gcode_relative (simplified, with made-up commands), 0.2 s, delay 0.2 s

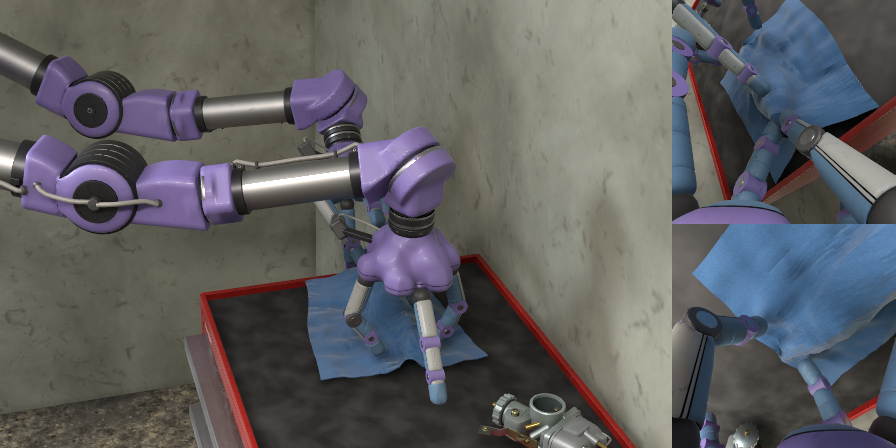R 785 -393 41, -1 4 -100, 99 12 0, 56, tips 0 -38 179, 146 0 158, 0 38 178, -146 0 157. L 760 -184 65, 8 -78 -62, -100 -10 0, 0, tips 0 6 182, 119 0 176, 1 -12 184, -119 0 176. Camera 533 -1660 905, 11 88 -47, 99 -12 0

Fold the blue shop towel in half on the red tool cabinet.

T1 G91 G1 X0.3 Y0.7 Z-6.7 A0.0 B0.0 C0.0 S56.0
T2 G91 G1 X0.0 Y-0.1 Z0.0
